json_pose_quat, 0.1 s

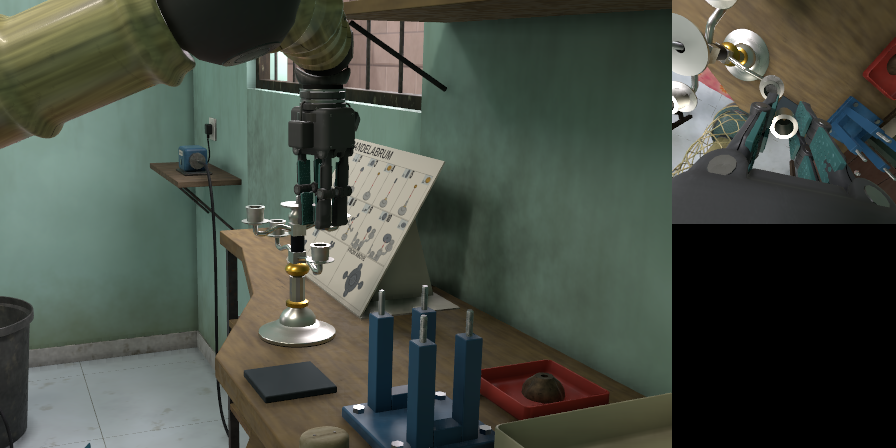R 742 -68 1042, 1 -1 -100, 27 -96 1, 25. Camera 282 -1122 1259, 41 89 -20, 91 -41 1
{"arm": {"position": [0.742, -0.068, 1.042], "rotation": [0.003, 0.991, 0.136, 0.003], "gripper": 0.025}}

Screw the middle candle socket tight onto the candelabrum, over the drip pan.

{"arm": {"position": [0.745, -0.019, 1.069], "rotation": [0.001, 0.979, 0.205, 0.001], "gripper": 0.020}}
